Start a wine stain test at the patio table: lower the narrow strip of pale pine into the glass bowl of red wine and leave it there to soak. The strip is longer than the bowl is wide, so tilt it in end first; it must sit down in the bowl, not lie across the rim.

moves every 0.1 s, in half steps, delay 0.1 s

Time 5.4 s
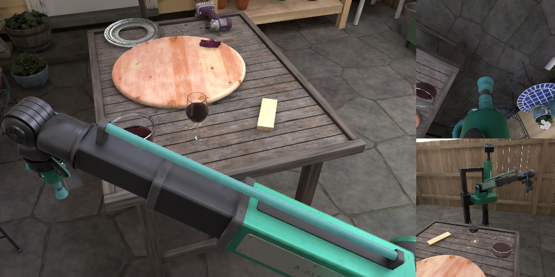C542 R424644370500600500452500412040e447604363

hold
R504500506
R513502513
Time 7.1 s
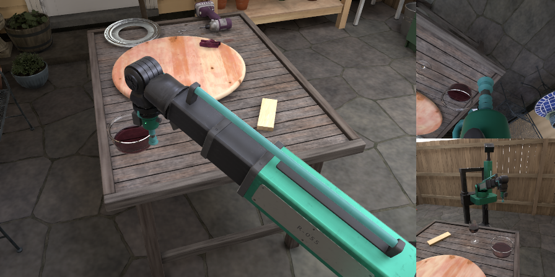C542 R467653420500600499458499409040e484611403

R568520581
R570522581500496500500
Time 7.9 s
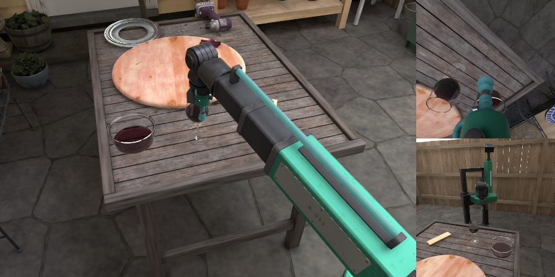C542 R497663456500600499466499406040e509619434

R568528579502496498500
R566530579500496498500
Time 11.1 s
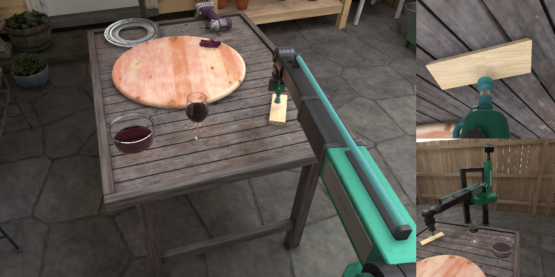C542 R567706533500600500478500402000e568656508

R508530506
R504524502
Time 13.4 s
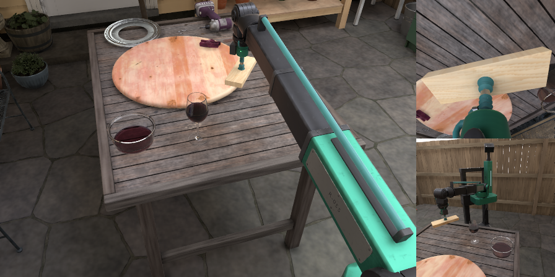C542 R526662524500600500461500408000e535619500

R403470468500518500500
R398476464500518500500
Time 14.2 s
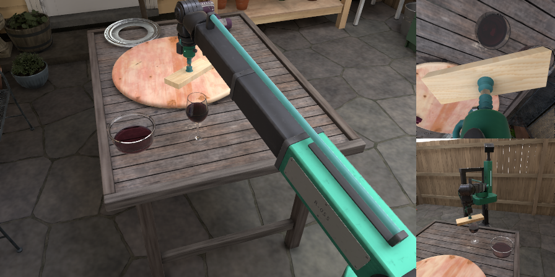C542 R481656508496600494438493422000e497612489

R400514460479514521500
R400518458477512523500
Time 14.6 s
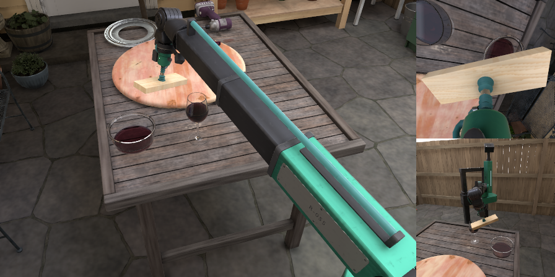C542 R459659499479596479433471432000e484616488

R406530458477508523500
R410532460479506523500
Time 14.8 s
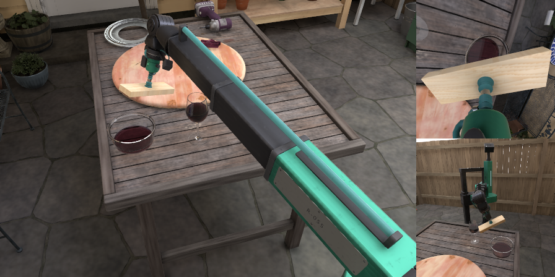C542 R449663494471591472433459438000e478621487

R422532465485504519500
R433532469489500515500
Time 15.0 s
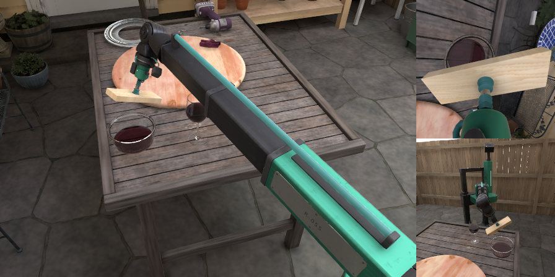C542 R439666490463586466436450442000e472626486

R447526474490500510500
R459522480494500506500
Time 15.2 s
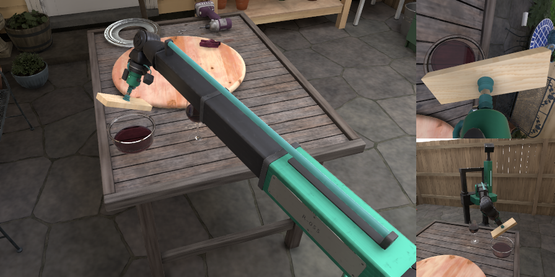C542 R434669487460584464438446444000e468631485

R471518485496500504500
R482512493498500504500
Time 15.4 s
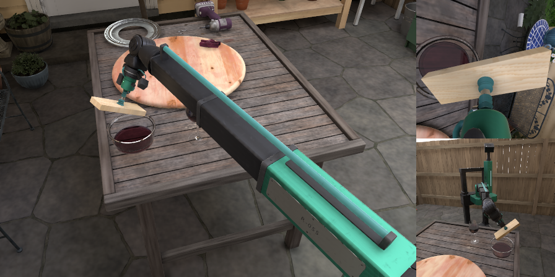C542 R428672485457582461439442445000e464634483

hold
hold
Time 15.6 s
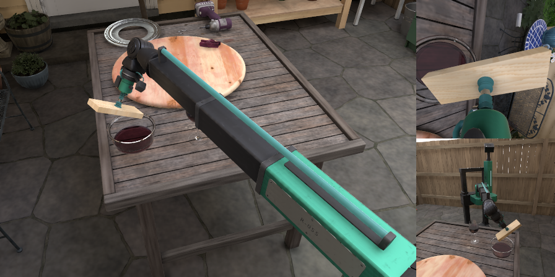C542 R427673484456581461440441446000e463636483

hold
R502508502
R502520504
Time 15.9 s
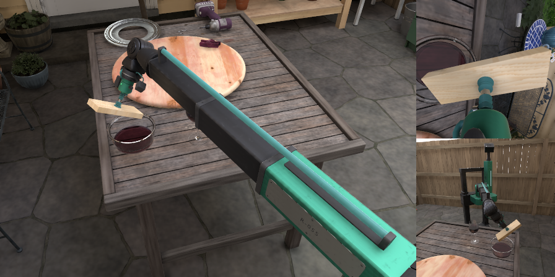C542 R427673484456581461440441446000e463636483

R502532508
R505544512500502498500
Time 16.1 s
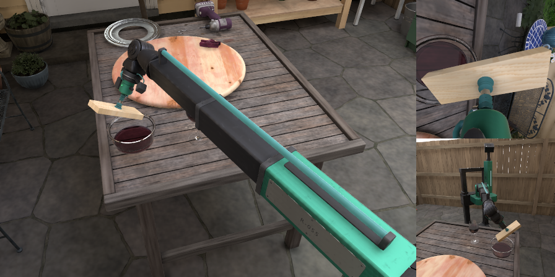C542 R427675484456581461440441446000e463638483

R507556514
R507560512
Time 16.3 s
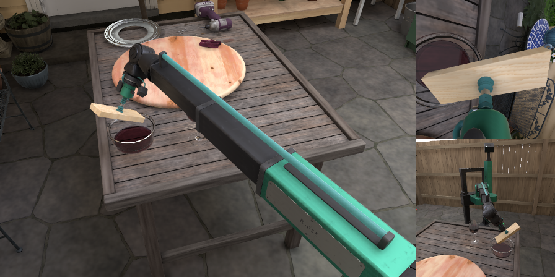C542 R427680486456581461439441446000e463642484

R506558508
R506554504502500498500
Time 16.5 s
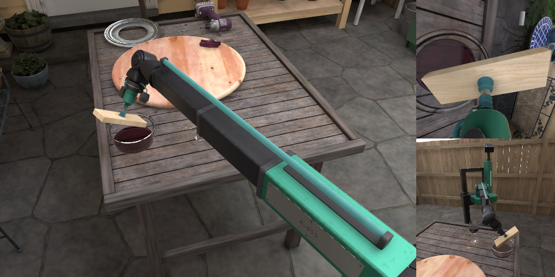C542 R428686487457581461439442447000e464648486

R504544502504500496500
R500536500504500496500
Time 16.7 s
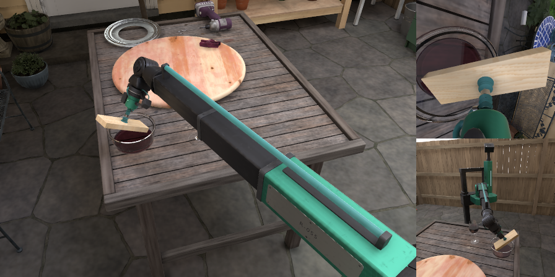C542 R429693487457582461439442446000e464653486

R498526498504500494500
R498520498506500494500
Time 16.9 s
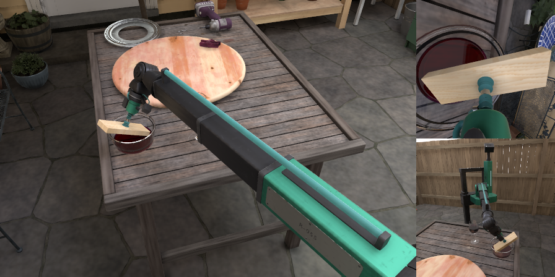C542 R429697487458583463438444445000e464656485

R498514498506500496500
R498508498504500496500
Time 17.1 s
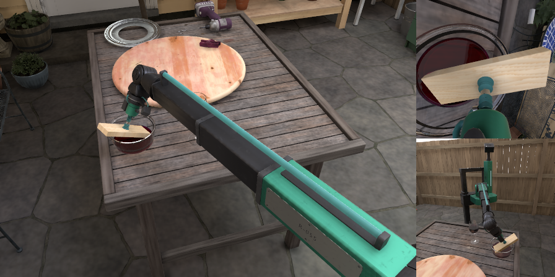C542 R428699487460585464436447444000e463658484

R498504498
R498504498502500498500
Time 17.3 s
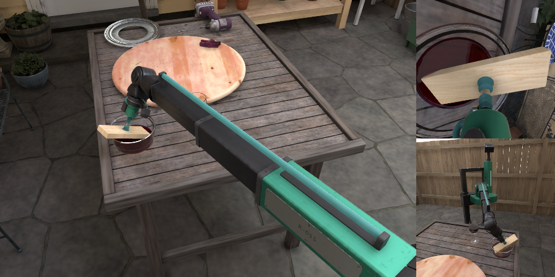C542 R428700487462586466436448443000e462658484

R500504498502500496500
R498502498502500496500
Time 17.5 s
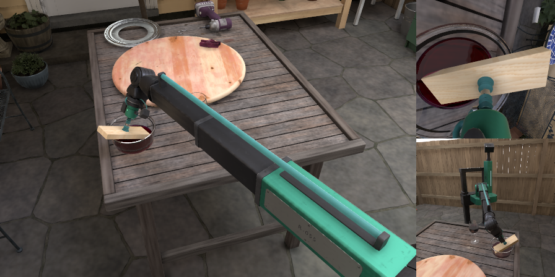C542 R428701487462586466435449443000e461658483

R498500498502500498500
R498500500502500498500
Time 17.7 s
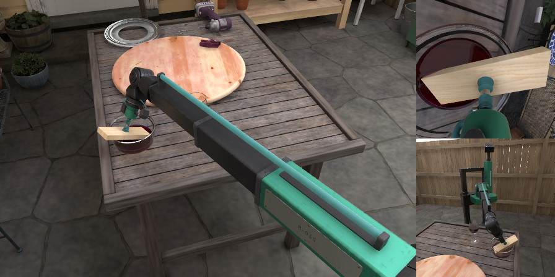C542 R428701487464587467434451443000e461658483

R500500500
hold
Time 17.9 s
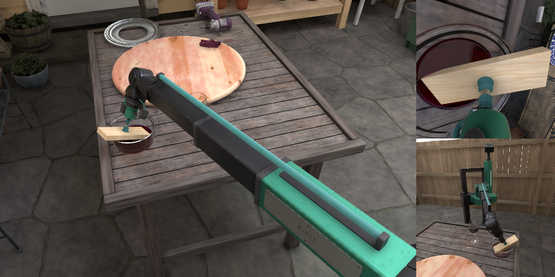C542 R428701487464588467434452442000e460658483

hold
R500500500500500500530
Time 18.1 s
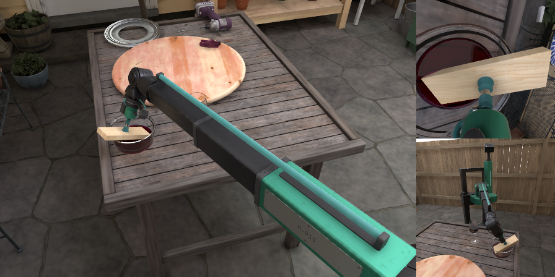C542 R428701487465588468434452442000e460658483

hold
hold
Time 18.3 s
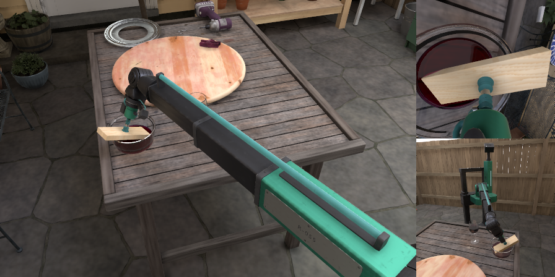C542 R428701487465588468434452442000e460658482

hold
hold
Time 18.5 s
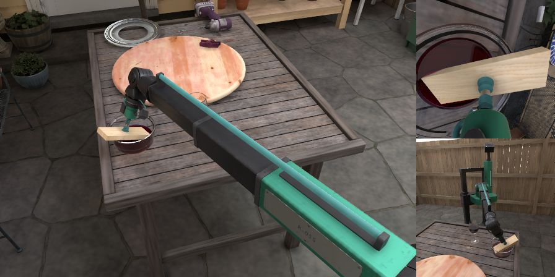C542 R428701487464588468434452442040e460658482

hold
hold
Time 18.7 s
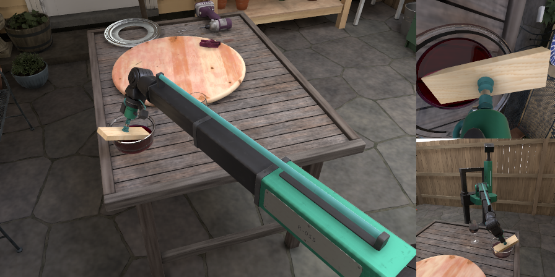C542 R428701487465588468434452442040e460658482

hold
R500496500
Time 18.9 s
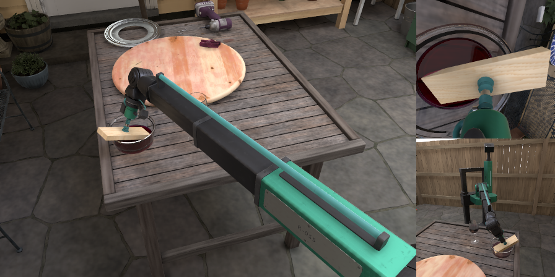C542 R428701487465588468434452442040e460658483

R504490504
R508480506
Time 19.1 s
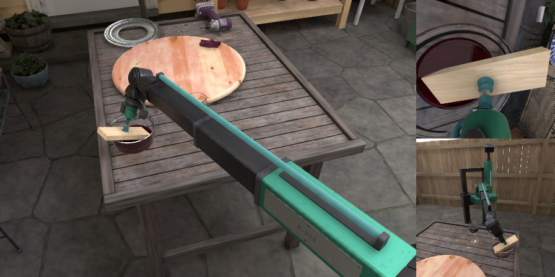C542 R428701487465588468434452442040e460658483

R510468510
R510454510
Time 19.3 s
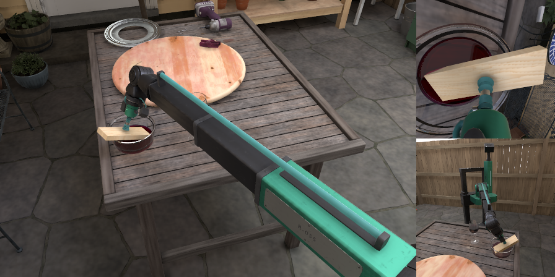C542 R429699487464588468434452442040e461656483

R510442510
R510436510
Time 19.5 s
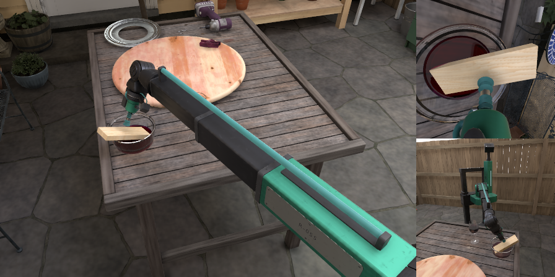C542 R430694488465588468434452442040e462652484

R508432508
R506436506
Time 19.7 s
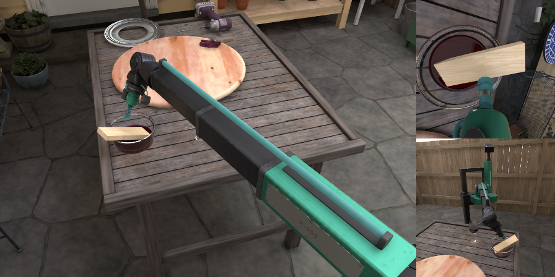C542 R431689489465588468434452442040e463645485

R504446502
R502460500
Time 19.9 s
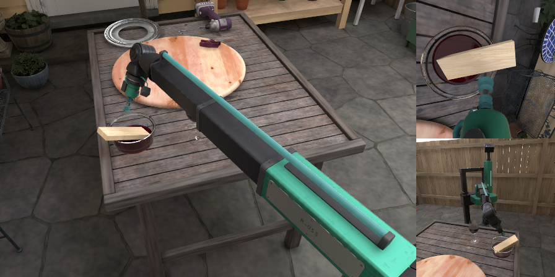C542 R432680490465588468434452442040e464639486

R500474500
R500484500
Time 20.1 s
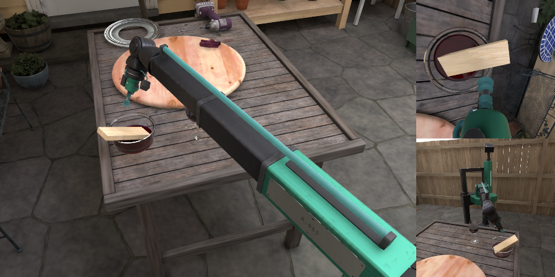C542 R432675490465588468434452442040e464635486

hold
hold
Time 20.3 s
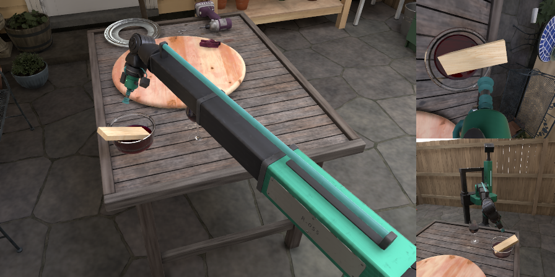C542 R432673490465588468434452442040e464633486

hold
hold
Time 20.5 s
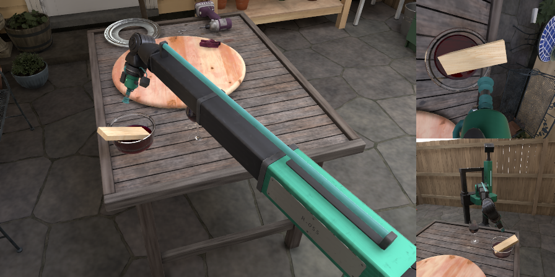C542 R432673490465588468434452442040e464633486

hold
hold
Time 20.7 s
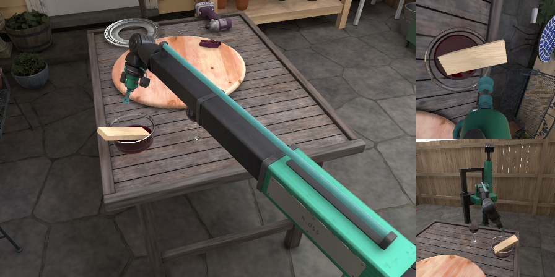C542 R432673490465588468434452442040e464633486

hold
hold
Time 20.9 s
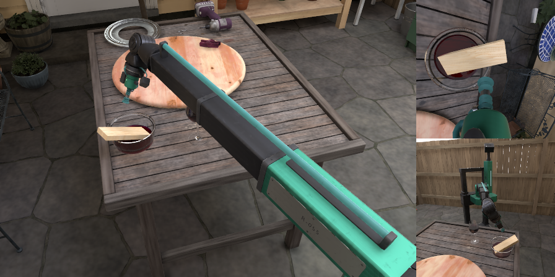C542 R432673490465588468434452442040e464633486

hold
hold
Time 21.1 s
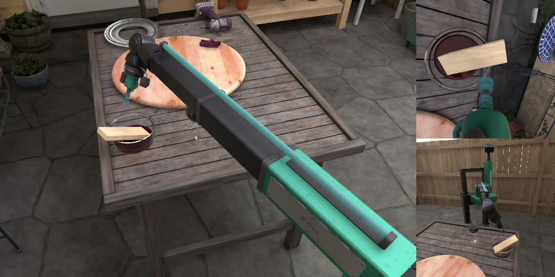C542 R432673490465588468434452442040e464633486

done
